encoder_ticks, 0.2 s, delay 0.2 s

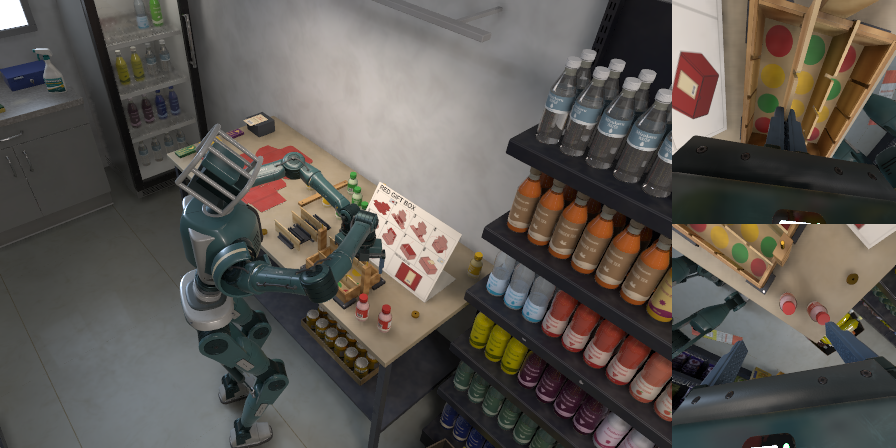R joints 131 50 -121 103 -65 88 -22, 440 -258 1106, 0 -1 -100, 92 -38 0, 110. L joints 98 3 -108 74 -77 76 -4, 489 -34 950, 0 0 -100, -95 -32 0, 3. Torso joints 413. Base. Camera -105 -1332 2331, 29 70 -65, 93 -36 3
3541,2620,675,3220,1305,3047,1795,110,3167,2086,820,2885,1174,2913,2003,3,413,0,0,2048

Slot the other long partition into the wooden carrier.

3541,2620,675,3220,1305,3047,1795,110,3126,2070,778,2866,1155,2860,2002,0,413,0,0,2048
